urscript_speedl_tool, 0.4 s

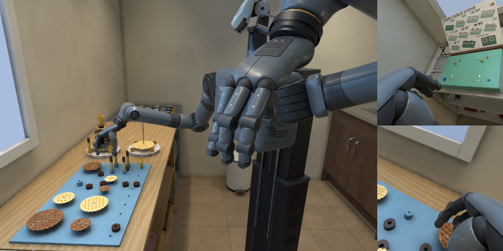R -380 473 1080, 1 94 -34, -100 -1 -6, 33, tips 17 12 123, 26 79 125, 6 44 75, -13 40 66. L 83 120 325, 0 100 0, 73 0 69, 96, tips 17 13 122, 29 -106 123, 6 -107 125, -18 -107 121. Base. Camera 596, 0 30 95, 100 -1 0

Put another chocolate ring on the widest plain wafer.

speedl(in_tool([0.142, 0.082, 0.140, 0.07, -0.01, 0.08]), a=5) # right
rq_move(161) # right
set_thumb([0.000, -0.006, 0.000]) # right
set_index([0.000, 0.007, 0.000]) # right
set_middle([0.000, 0.000, 0.000]) # right
set_ring([0.000, 0.000, 0.000]) # right
speedl(in_tool([0.000, 0.000, 0.000, 0.00, 0.00, 0.00]), a=5) # left
rq_move(0) # left
set_thumb([0.000, 0.000, 0.000]) # left
set_index([0.000, 0.000, 0.000]) # left
set_middle([0.000, 0.000, 0.000]) # left
set_ring([0.000, 0.000, 0.000]) # left
set_base([0.000, 0.000, 0.000])
